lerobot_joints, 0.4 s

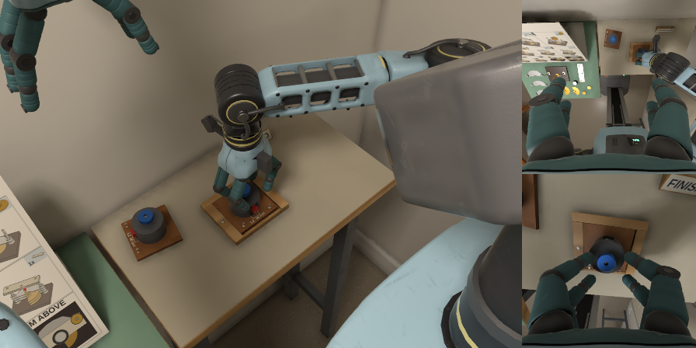R joints 72 30 -80 92 -106 91 -39, 486 -100 67, 0 0 -100, 16 -99 0, 39, tips 18 -28 131, 19 28 131, -19 28 131, -19 -28 131. L joints 132 14 -100 58 -55 111 -43, 485 86 446, 0 0 -100, 0 -100 0, 112, tips 19 66 131, 19 -66 131, -19 -66 131, -19 66 131. Torso joints 726. Base. Camera 46 187 765, 51 -36 -78, -62 -78 -4
{"right_j1.pos": 71.8, "right_j2.pos": 30.3, "right_j3.pos": -80.2, "right_j4.pos": 92.5, "right_j5.pos": -106.0, "right_j6.pos": 91.2, "right_j7.pos": -38.5, "right_grip.pos": 35, "right_thumb_x.pos": 18.4, "right_thumb_y.pos": -27.5, "right_thumb_z.pos": 130.6, "right_index_x.pos": 18.6, "right_index_y.pos": 28.1, "right_index_z.pos": 130.9, "right_middle_x.pos": -18.6, "right_middle_y.pos": 27.9, "right_middle_z.pos": 130.9, "right_ring_x.pos": -18.6, "right_ring_y.pos": -27.9, "right_ring_z.pos": 130.9, "left_j1.pos": 131.9, "left_j2.pos": 13.7, "left_j3.pos": -100.3, "left_j4.pos": 57.9, "left_j5.pos": -54.8, "left_j6.pos": 111.3, "left_j7.pos": -42.7, "left_grip.pos": 100, "left_thumb_x.pos": 18.6, "left_thumb_y.pos": 66.1, "left_thumb_z.pos": 131.0, "left_index_x.pos": 18.6, "left_index_y.pos": -66.1, "left_index_z.pos": 131.1, "left_middle_x.pos": -18.6, "left_middle_y.pos": -66.1, "left_middle_z.pos": 131.0, "left_ring_x.pos": -18.6, "left_ring_y.pos": 66.1, "left_ring_z.pos": 131.0, "t1.pos": 725.8, "forward.pos": 0.0, "left.pos": 0.0, "turn_left.pos": 0.0}

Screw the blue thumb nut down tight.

{"right_j1.pos": 75.0, "right_j2.pos": 33.0, "right_j3.pos": -84.0, "right_j4.pos": 93.0, "right_j5.pos": -103.0, "right_j6.pos": 88.2, "right_j7.pos": -103.5, "right_grip.pos": 35, "right_thumb_x.pos": 18.4, "right_thumb_y.pos": -27.6, "right_thumb_z.pos": 130.5, "right_index_x.pos": 18.6, "right_index_y.pos": 28.2, "right_index_z.pos": 130.9, "right_middle_x.pos": -18.6, "right_middle_y.pos": 28.1, "right_middle_z.pos": 130.8, "right_ring_x.pos": -18.6, "right_ring_y.pos": -27.3, "right_ring_z.pos": 131.1, "left_j1.pos": 131.9, "left_j2.pos": 13.7, "left_j3.pos": -100.3, "left_j4.pos": 57.9, "left_j5.pos": -54.8, "left_j6.pos": 111.3, "left_j7.pos": -42.8, "left_grip.pos": 100, "left_thumb_x.pos": 18.6, "left_thumb_y.pos": 66.1, "left_thumb_z.pos": 131.0, "left_index_x.pos": 18.6, "left_index_y.pos": -66.1, "left_index_z.pos": 131.1, "left_middle_x.pos": -18.6, "left_middle_y.pos": -66.1, "left_middle_z.pos": 131.0, "left_ring_x.pos": -18.6, "left_ring_y.pos": 66.1, "left_ring_z.pos": 131.0, "t1.pos": 725.8, "forward.pos": 0.1, "left.pos": 0.0, "turn_left.pos": 0.0}
